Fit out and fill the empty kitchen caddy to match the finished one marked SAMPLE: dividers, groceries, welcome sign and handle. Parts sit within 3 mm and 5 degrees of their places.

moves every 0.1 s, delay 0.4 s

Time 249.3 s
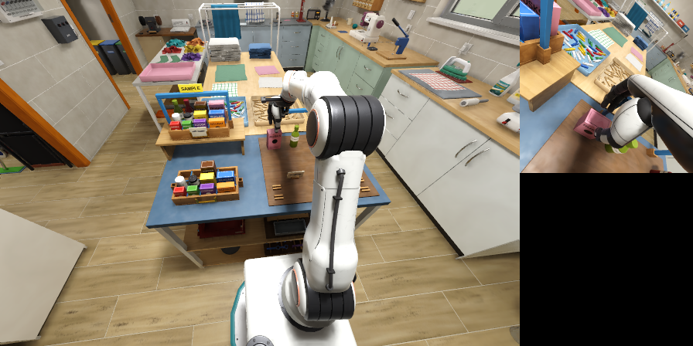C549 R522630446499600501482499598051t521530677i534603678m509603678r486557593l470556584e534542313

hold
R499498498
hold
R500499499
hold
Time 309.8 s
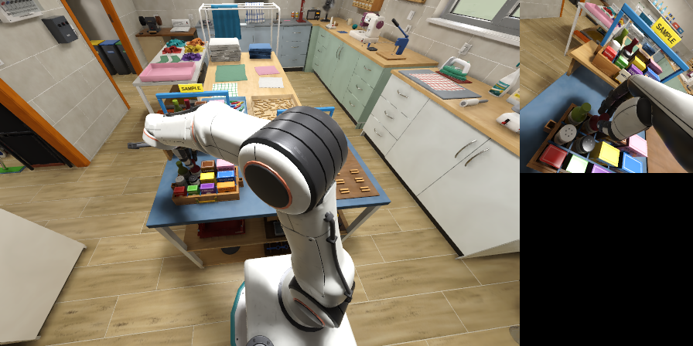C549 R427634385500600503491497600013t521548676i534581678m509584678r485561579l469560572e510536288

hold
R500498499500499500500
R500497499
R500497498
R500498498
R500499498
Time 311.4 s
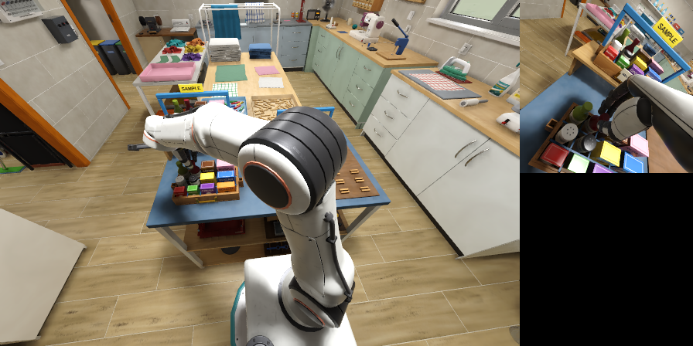C549 R427634385500600503490497599014t521547676i534581678m509584678r485561579l469560572e509536288

Rt501496500i500507500m500505500r500498505l501498505
Rm500503500l500498504
Rt500499500m500501500r500497510l501497508
Rt500501500r500499506l500499505
Rr500500505l500500505
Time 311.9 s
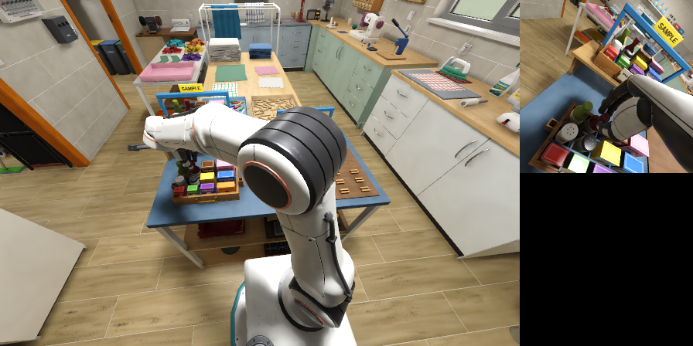C549 R427635385500600503490497599019t521545677i534584678m509588678r485561579l469560572e509536288

Rr500500503l501500502
R501495500r500500503l501500502
R501490500l501500502
R501483499r500499502l500500502
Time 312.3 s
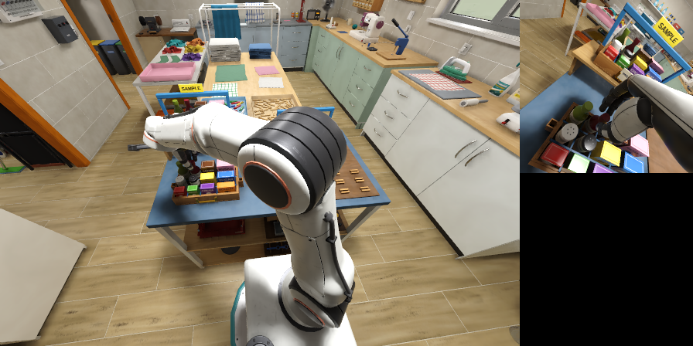C549 R427635385500600503490497599026t521542677i534590678m509590678r485558589l469556580e509536288

R502478499
R501476499l501499501
R501480499r500500501l501499501
R501486499
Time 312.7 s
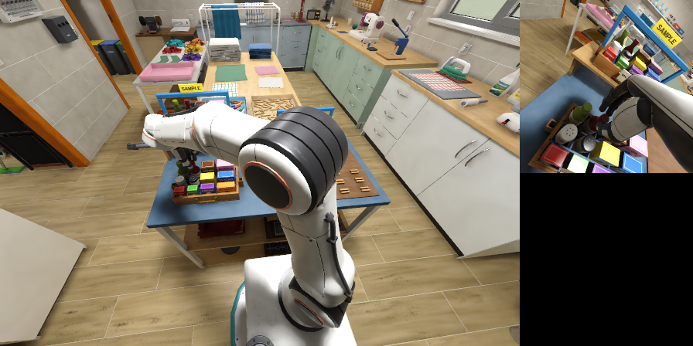C549 R427633385500600503490497599025t521543677i534590678m509590678r485558592l469557583e510535287

hold
hold
hold
hold
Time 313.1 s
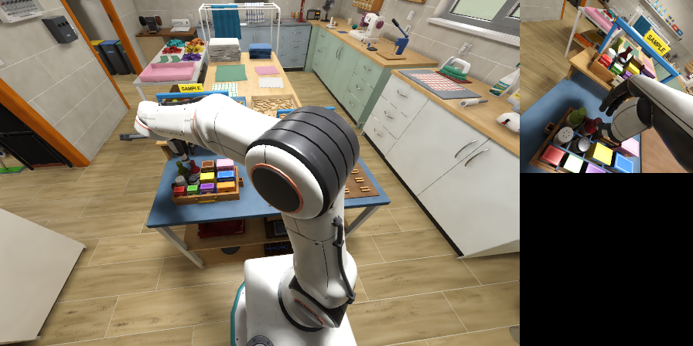C549 R427624385500600503490497599025t521543677i534590678m509590678r486557594l470556584e512534286

hold
Rt500494501i500508502m499495496
Rt499476503i497528504m498479479
Rt499456502i495545502m498474455
Rt500451498i491546496m500479441
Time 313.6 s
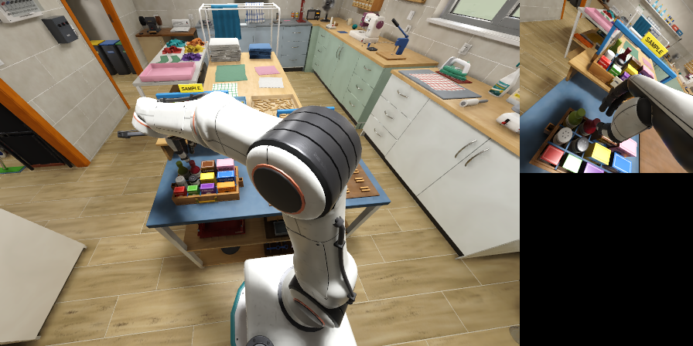C549 R427623385500600503490497599025t521543677i534590678m509590678r486557594l470556585e512534286

Rt501464495i492531494m501493452
Ri493514496m502500475
Rm501501490
hold
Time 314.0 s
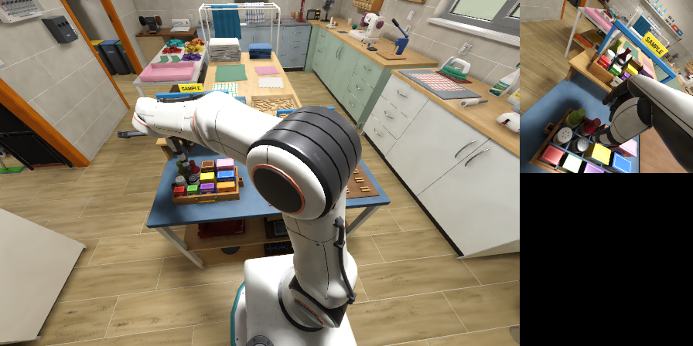C549 R427623385500600503490497599064t520511680i530627682m507565644r486557594l470556585e512534286

hold
hold
hold
hold
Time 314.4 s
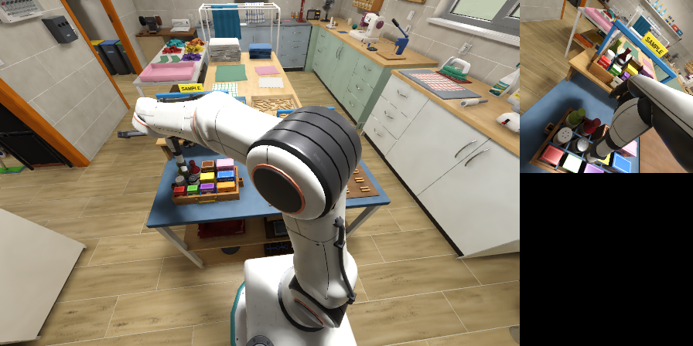C549 R427623385500600503490497599098t521485675i522647677m509562606r486557594l470556585e512534286

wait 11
R512500500t500508501i500495501
R524502500500498500500t500514501i500490501
R538503501500494501500t500515501i500489500
R546504501499489501500t500513500i500492499
R550505501499486501500t499512500i499492499
R549505501500484501500t499506500i499495500
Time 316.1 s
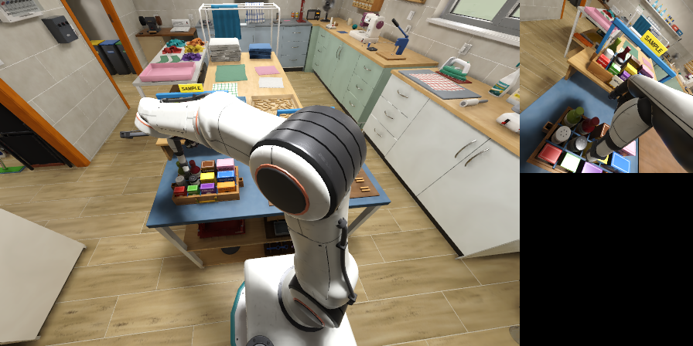C549 R430623385500600503490497599091t522489676i522641679m509562605r486557594l470556585e513534285

R542504501499485500500t500505500i500495500
R536503501499486500500t501500500i500499500
R532503501499487500500t500505500i500495500m500500499r500500499l500500499
R531502501500487500500t500501500i500497500m500499500r501500500l501500500
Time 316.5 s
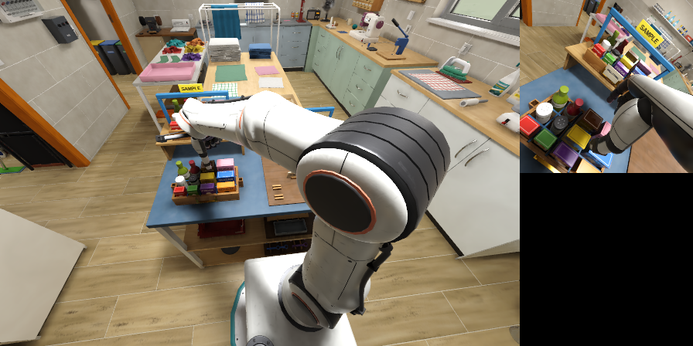C549 R449626385499600502472498596068t521506677i521629678m509562605r486557594l470556585e524531278

R529503501499487500500t500505500i500495500r500500499
R530503501499487500500t500499500i500499500m500500501r500500501l500500501
R530503501499486500500t500499500r499500500
R530503501499485500500
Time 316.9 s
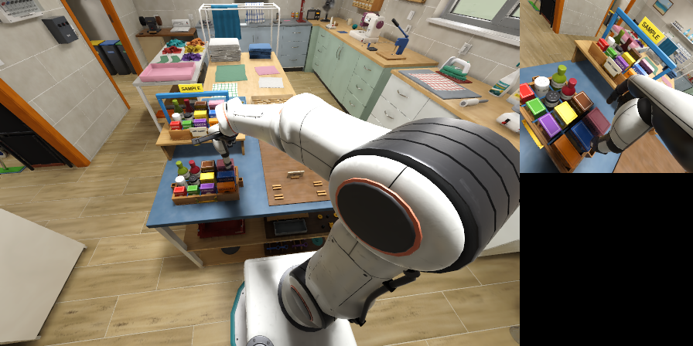C549 R464627385498600501453498588062t521510677i521625678m509562605r486557594l470556584e531529273

R532504501499484500500
R535504501499483501500l501500500
R537503501499482501500
R538504501499481500500r501500500
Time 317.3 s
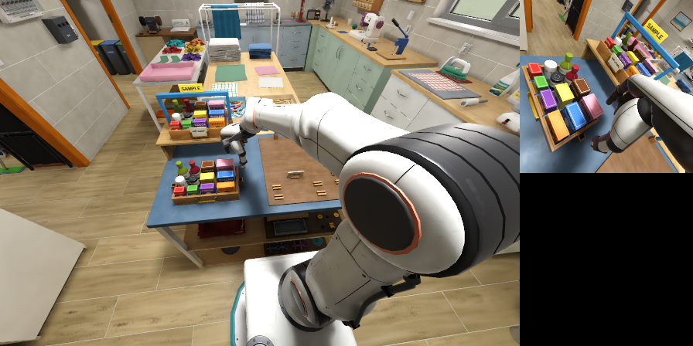C549 R476629386498600500435498576060t521510677i521623678m509562606r486557594l469556585e533529271

R538505501498481499500
R538505502498482499500
R539505502498482499500
R541506501498481499500
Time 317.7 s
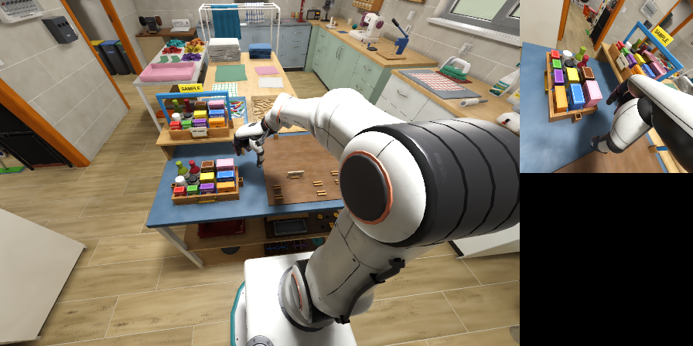C549 R491630386497600500418497557061t521510677i521623678m509562606r485557594l470556585e534530275

R543507501498481499500
R545508501498481498500
R548509501498482498500
R550511501498483498500
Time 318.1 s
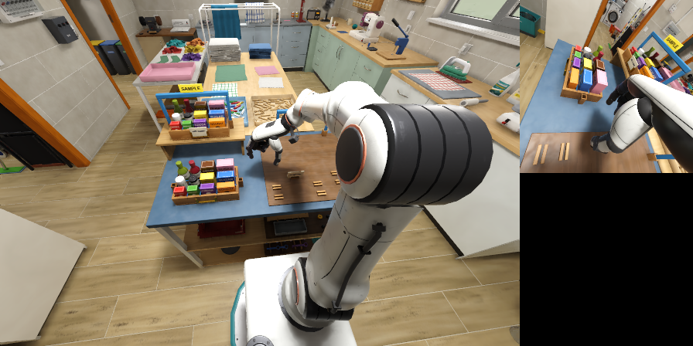C549 R508632386497600499405498532061t521510677i521623678m509562606r486557594l470556585e536531285

R549515501498486498500
R545518501497489498500
R533519500498494498500
R519519499
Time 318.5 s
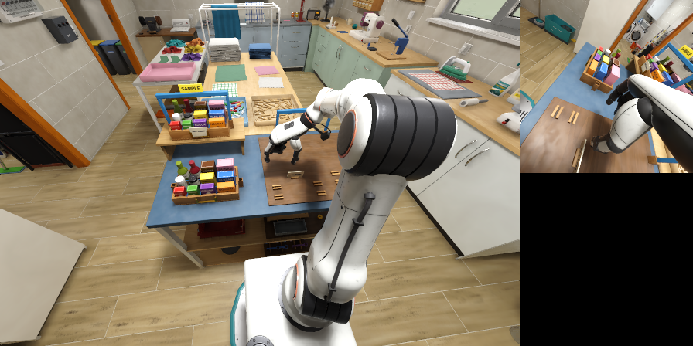C549 R527636387498600498400498505061t521510677i521623678m509562606r486557594l470556585e541535296

R509513498499499498500
hold
hold
hold
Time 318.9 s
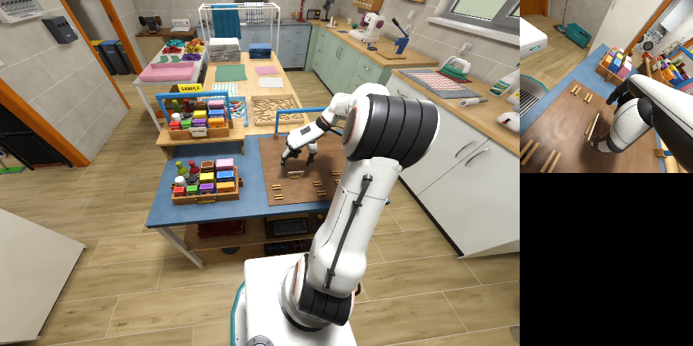C549 R544643387499600497400498492061t521510677i521623678m509562606r486557594l470556585e547540306

hold
hold
hold
R499499499
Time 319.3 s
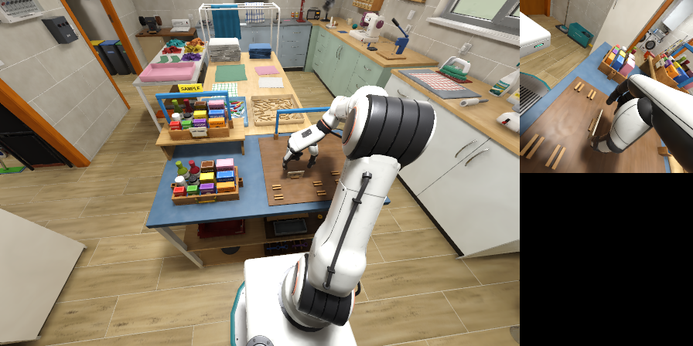C549 R545646387500600496400500492061t521510677i521623678m509562606r486557594l470556585e548541308

hold
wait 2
R500506498
R500512498
R500516499
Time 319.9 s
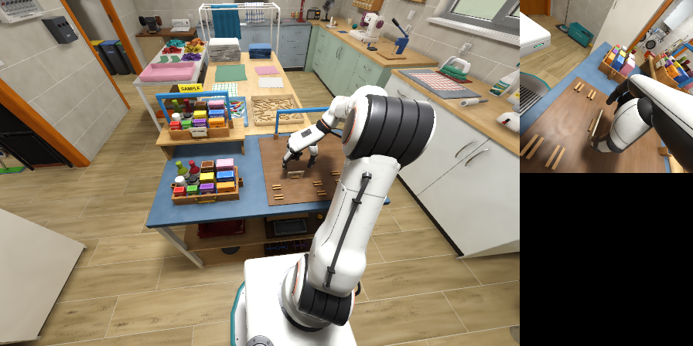C549 R545646387500600496400500491061t521510677i521623678m509562606r486557594l470556585e548541308

R500515499
R500514499
R500510499
R500505499
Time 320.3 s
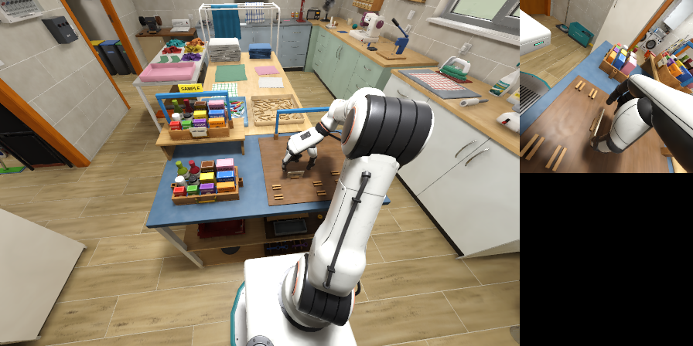C549 R545649387500600496400500492061t521510677i521623678m509562606r486557594l470556585e548541309

hold
R500500499
hold
Rt500503500i500497500
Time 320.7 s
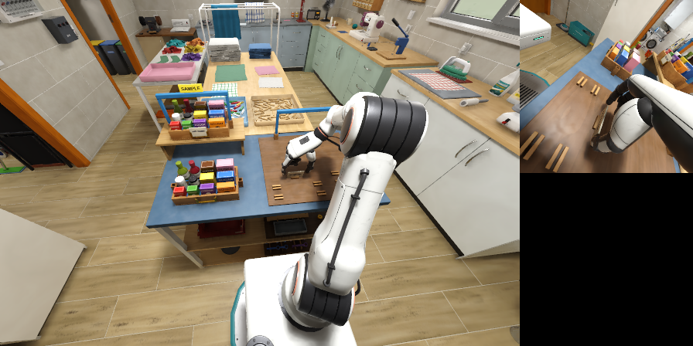C549 R545655387500600496400500491061t521510677i521623678m509562606r486557594l470556585e549543311

Rt500505500i500495500
Rt500505500i500495500
Rt500505500i500495500
Rt500504500i500495500
Rt500504500i500495500
Rt500499500i500499500
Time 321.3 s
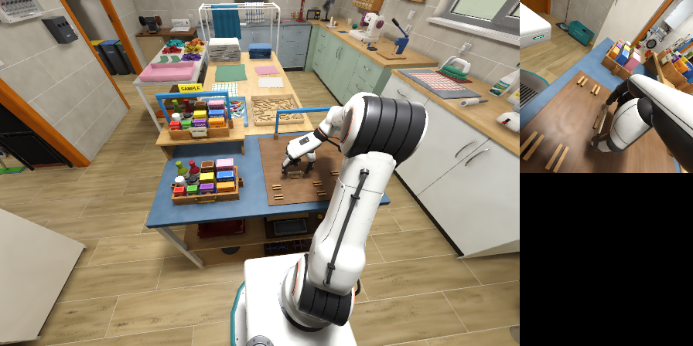C549 R545655387500600496400500492058t521512677i521620678m509562606r486557594l470556585e549543311

Rt500503500i500497500m500500498r500500498l500500498
R500497498t500505500i500496500m500499495r500500496l500500496
R500491495t500506500i500495500r500500496l501500496
R498484491t500506500m500500495r500500496l501501496
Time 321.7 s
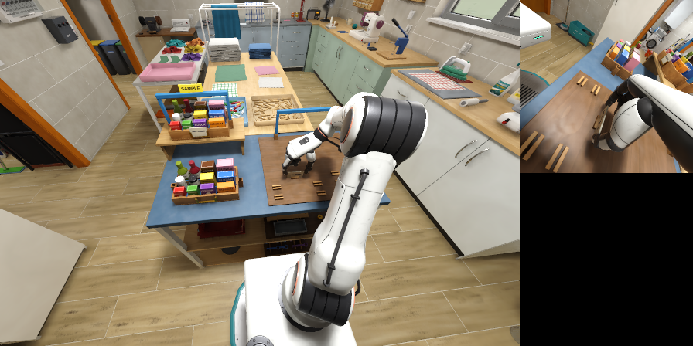C549 R545655387500600496400500491051t521516677i521615678m509562606r486557594l470556585e549543311

R491482483i500494500m500500495r499500496l501501496
R482483475i501494500r499500496
R469485471499500500500m500500496r500501497l500501497
R460486472498500500500
R454488475m500501498r500502498
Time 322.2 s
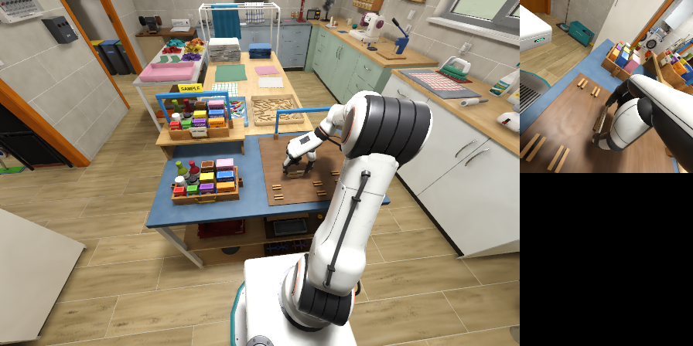C549 R545652385500600496400500491050t521517677i521615678m509561601r486557590l470556581e548541308

R451489477498500500500
R449490479497500501500
R449492481497500501500
R449492482
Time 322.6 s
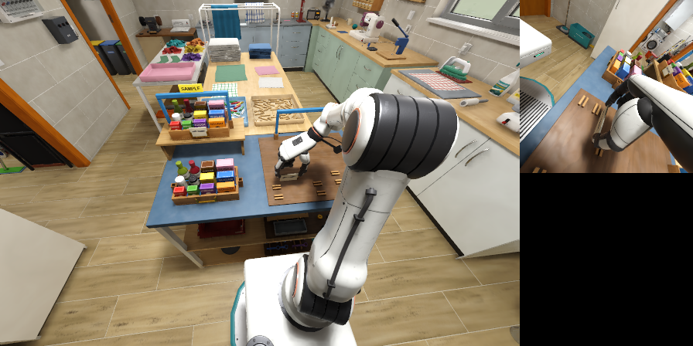C549 R532646374501600496400500492050t521517677i521614678m509562595r486558586l470557577e542535296

R449492482498500501500
R448492482
R449492483498500502500
R449492482498500502500
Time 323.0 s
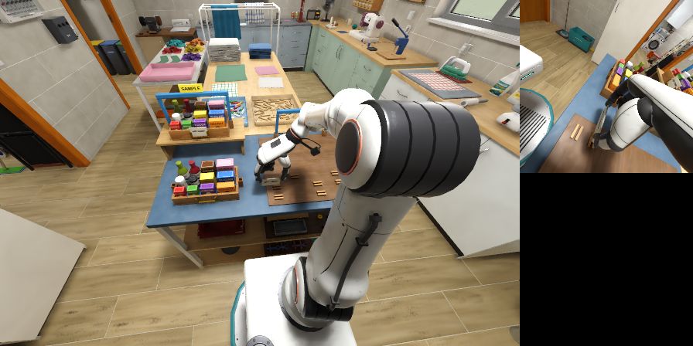C549 R510642366502600492400501492050t521517677i521614678m509562594r486559584l470557576e536532287

R449493483498500502500
R448493484
R448494486499501502500
R446495487499501502500
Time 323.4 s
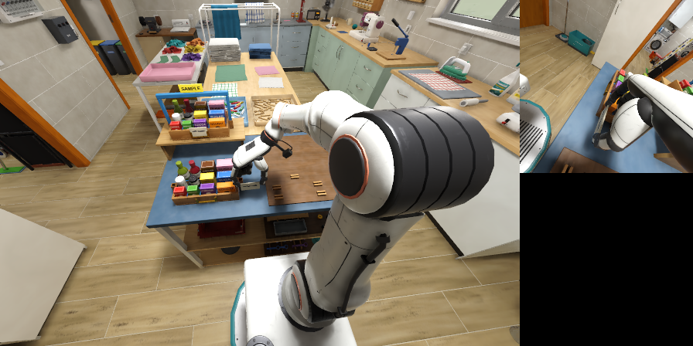C549 R488639358502599489400501491050t521517677i522614678m509562594r486559584l470557576e533530282

R448497491499500502500
R455501498499500502500
R464506506
R476510511
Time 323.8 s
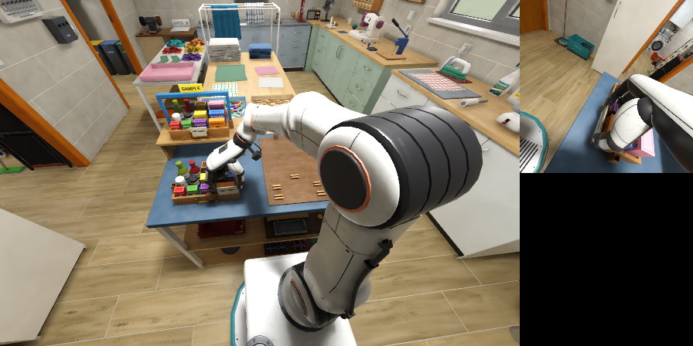C549 R465636352502599487400501491050t521517677i522614678m509562594r486559584l470557576e529530281

R489510511
R497507507
R500502503
hold
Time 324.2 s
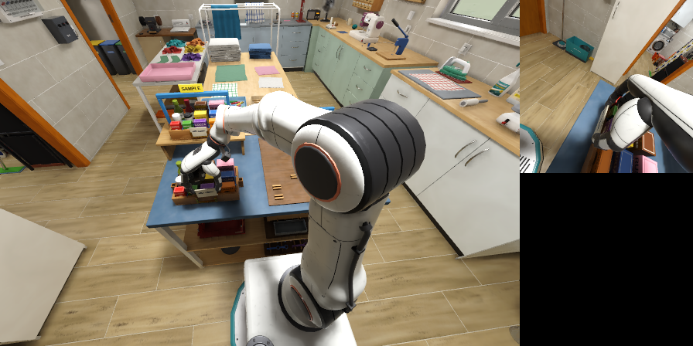C549 R446637351503599485400501491050t521517677i522614678m509562594r486559584l470557576e523532287

hold
hold
hold
R502499500
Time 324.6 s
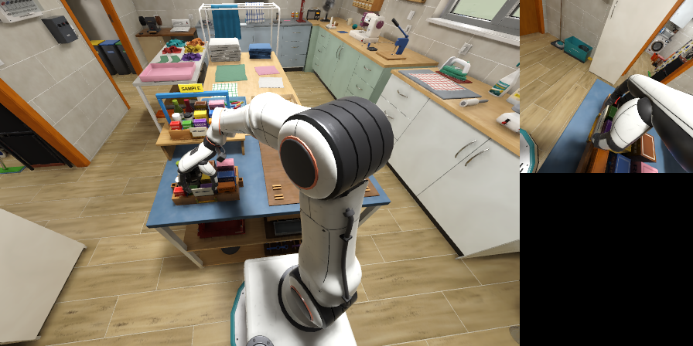C549 R442640354501599485400500491050t521517677i522614678m509562594r486559584l470557576e521534291

Rt502506500r499501499
R502499500
hold
hold
Rt499505499i500495499
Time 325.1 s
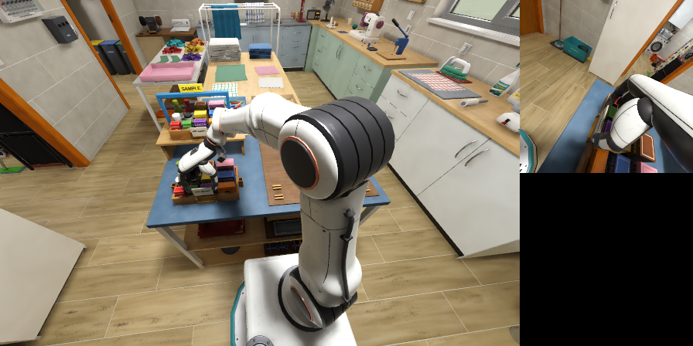C549 R442640354501599485400499491050t521517677i522614678m509562594r486559584l470557576e521534291

R501500499499500500500
R501503499
R501506500
R501506500
R501506500500499499500
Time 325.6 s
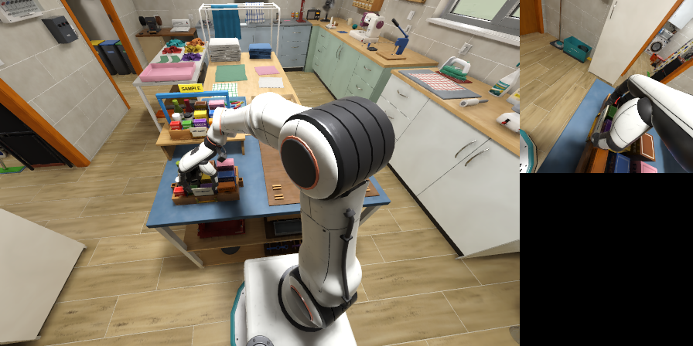C549 R443640354501599485400499491050t523517677i521614678m509562594r486559584l470558576e521534291

R501506500
R501504500500500500500
hold
hold
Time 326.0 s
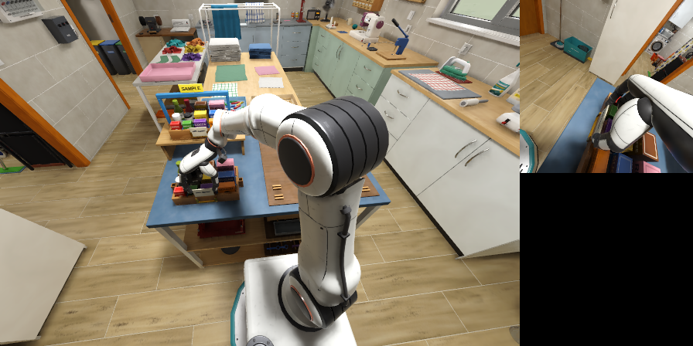C549 R443642354501599484400500491050t522517676i521614678m509562594r486559584l470558576e520534292

R501499499
hold
R501500499
R501500499502501501500
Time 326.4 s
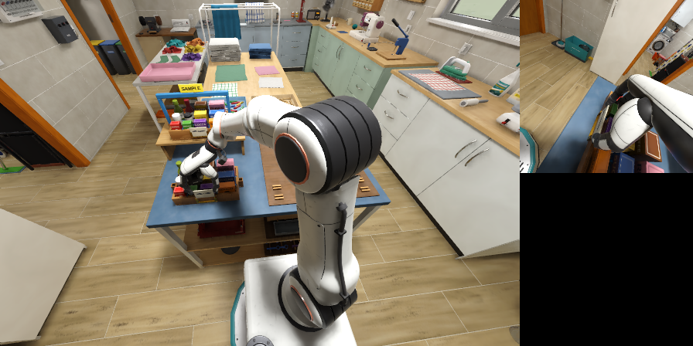C549 R443644355502599484400500491050t522517676i521614678m509562594r486559584l470558576e519535293

R501501498
R501501498
hold
R502501500
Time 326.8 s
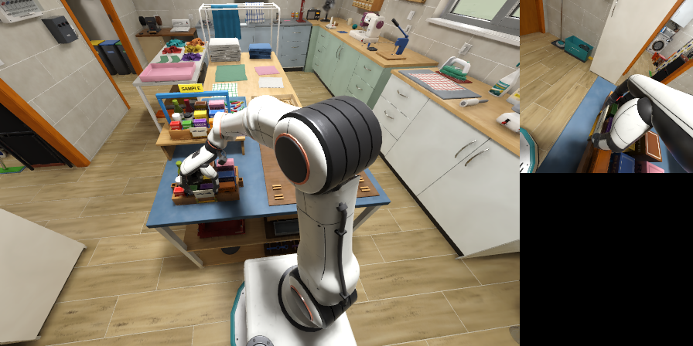C549 R443645355502599485400500491050t522517676i521614678m509562594r486559584l470558576e520535293

R502501500
R501501499
R500501499
R501503499
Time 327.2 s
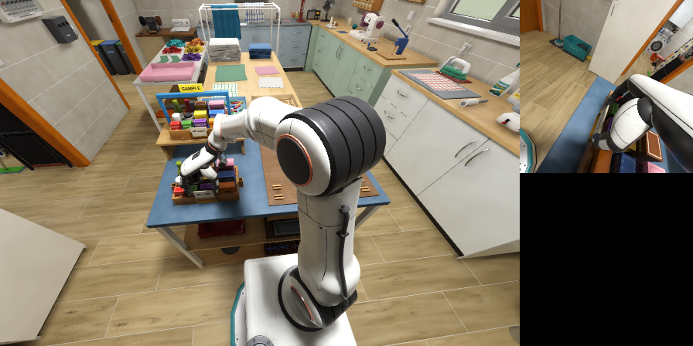C549 R442645354501599486400500492050t522517676i521614678m509562594r486559584l470558576e520534292

R502505499
R502507499
R501507499
R501505499
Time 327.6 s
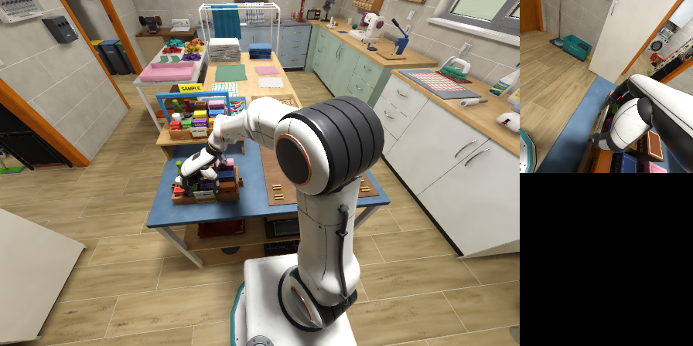C549 R442646354501599486400500492050t522517676i521614678m509562594r486559584l470558576e520535293

R501503500
R501502500
hold
hold
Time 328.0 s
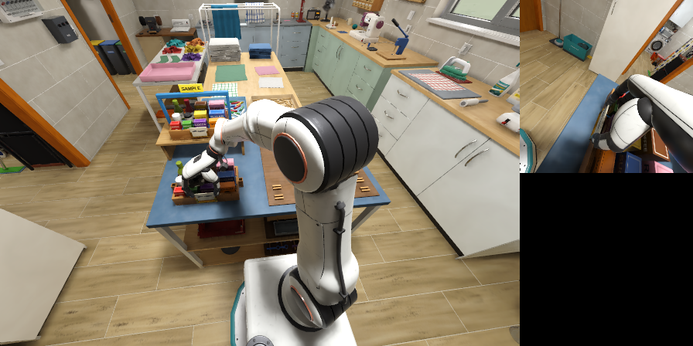C549 R443650354501599486400500492050t522517676i521614678m509562594r486559584l470558576e519535294

hold
Rt500503500i500498500
Rt499500500i500499500
Rt500499500i500501500
Rt500498500i500502500
Rt500498500i500503500
Rt500497500i500503500
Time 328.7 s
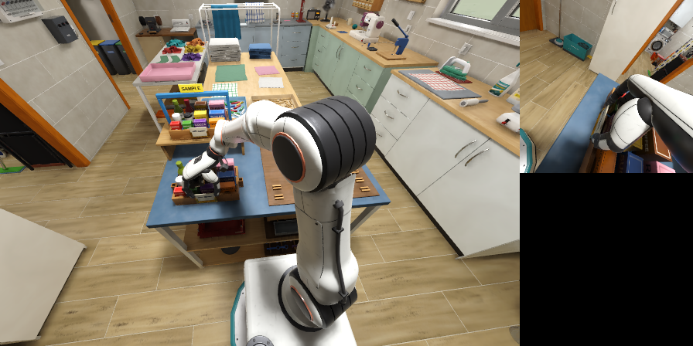C549 R442651354501599486400500492050t522517676i521615678m509562594r486559584l470558576e519535294

Rt500496500i500505500m500500504r500499503l500499502
Rt500497500m500499507r500497505
Rt500499500m500500508l500499502
Rm500500506r500498504l500500502
Rm500500504r500500503l501500502
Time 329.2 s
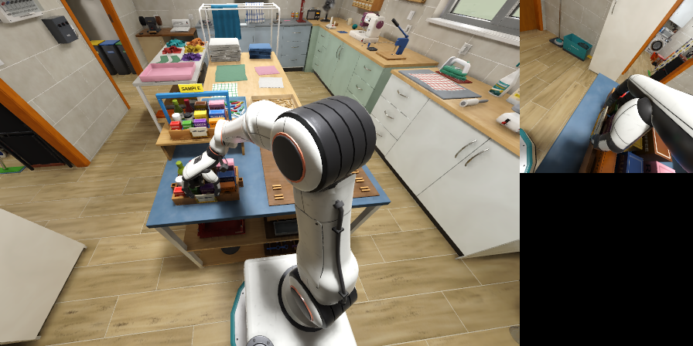C549 R442651354501599486400500492054t521514676i521617678m509562594r486559584l470558576e519535294

Rr500500503l501500502
R501495499r500500503l501500502
R501488499m500500501r500501502l500500502
R501479500r500501502l500500502
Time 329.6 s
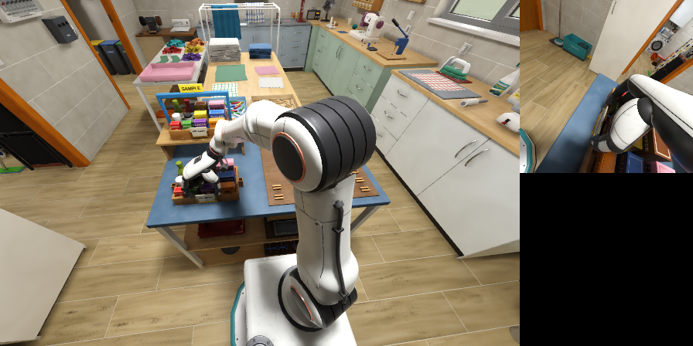C549 R442651354501599486400500492059t521512676i521621678m509562603r486556589l469556579e519535294

R501471500l500500502
R501469499l501500502
R502474499
R501483500l501499501
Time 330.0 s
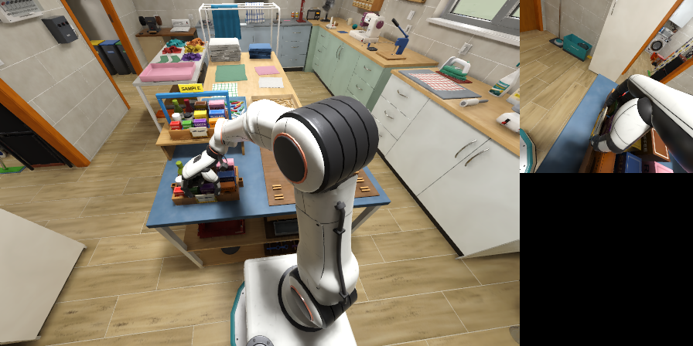C549 R442649354501599486400500492058t521512676i521621678m509562605r486556593l469556582e519535293

hold
R501498499
hold
hold
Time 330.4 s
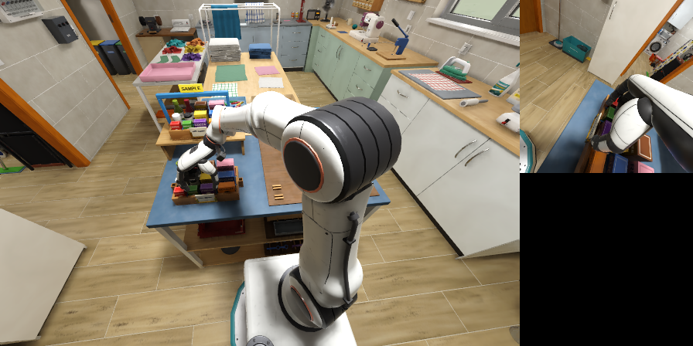C549 R442637354501599486400499492058t521512676i521621678m509562605r486557594l470556584e522533289

Rt500499501i501501501m500500501
Rt500494501i503508501m499501516
Rt500484501i507516501m498513544
Rt500477499i508523499m499554565
Rt500480498i508515499m501583553
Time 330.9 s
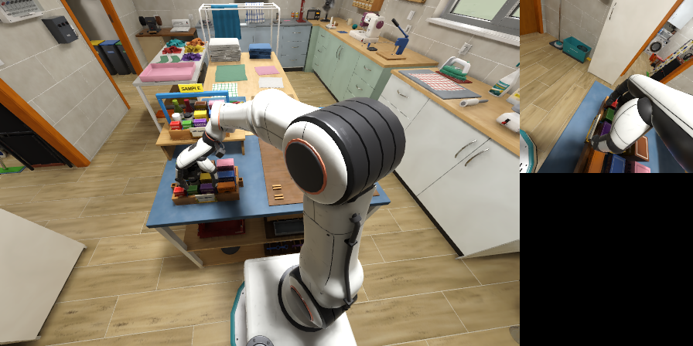C549 R442635354501599486400500492058t521512676i521621678m509562606r486557594l470555584e522533289

Rt500488498i506510499m502562528
Ri504504499m502534503
Rm501514499
Rm500510499
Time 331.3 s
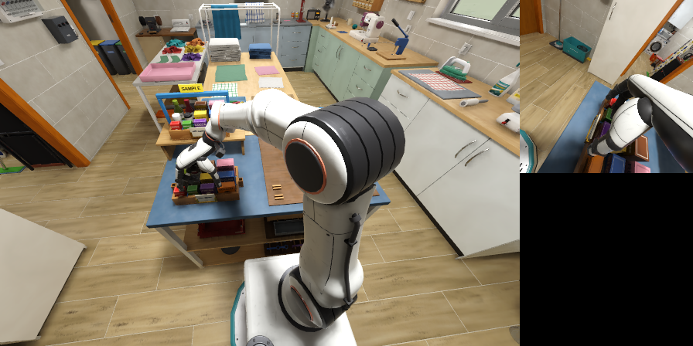C549 R442635354501599486400500492104t521492677i529643678m507592665r486557594l470555584e522533289

R505498504t500506502i500493501m500492501
R513496511t500512501i500488501m500487500
R523494520501502500500t500515501i500488500m500488500
R531492527501506501500t500511500i500490500m500491500
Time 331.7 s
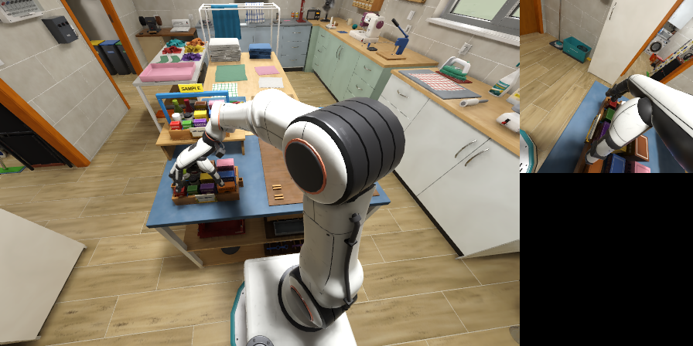C549 R442635354501599486400500492136t521484675i534648677m509646678r486557594l470555584e522533289

R537491533501509501500t500510500i500489500m500488500
R539490536500511501500t500512500i500488500m500488500
R539490536501512500500t500512500i500489500m500488500
R539491536502513500500t500511500i500489500m500488500
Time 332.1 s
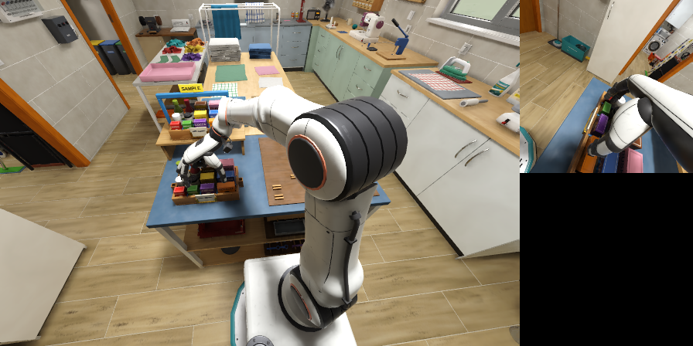C549 R449634360500599487400499494116t521498677i534635678m509635678r486557594l470555584e523533290

R539491535502515500500t500510500i500488500m500488500
R539491536502516500500t500510500i500488500m500488500
R540490536502516500500t500510500i500488500m500488500
R540490535502517500500t500509500i500488500m500490500
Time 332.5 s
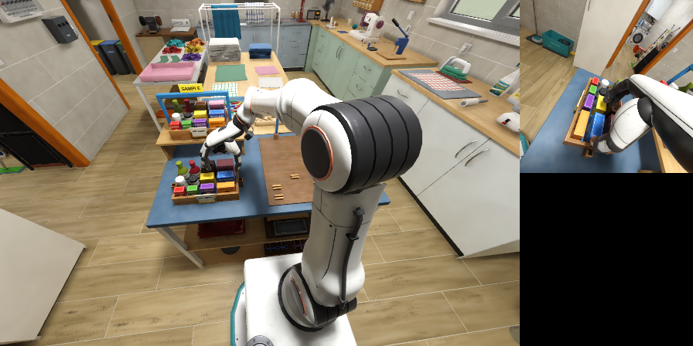C549 R466630376496599488401497511088t521511677i534621678m509620678r486557594l470555584e527533291

R539490535503518500500t500509500i500494500m500495500
R539491535503518500500t500499500i500499500m500499500
R538491535503518499500t500503499i500497499m500497499r500500498l500500499
R537491535503519499500t500501500i500498500m500499500r500501500l500500501
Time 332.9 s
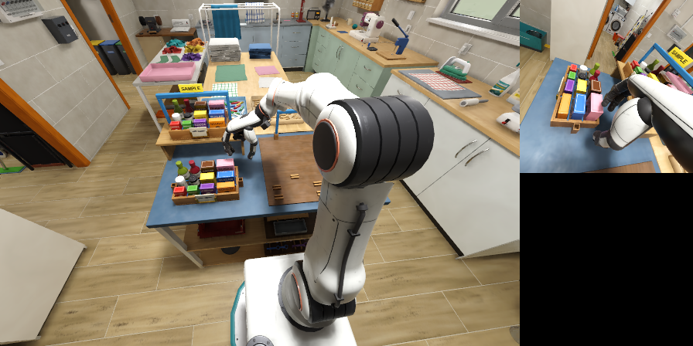C549 R483626392492599491406495534060t521523677i534606678m509604678r486557594l470555584e531533293

R537490535503519499500t500505500m500499500r500500501l500500501
R538490535504519499500t500504500r500500501
R538491535504518499500i500498500m500499500r500500499l501500499
R538491535504519499500t500504499i500497499m500497499r500500496l501501496
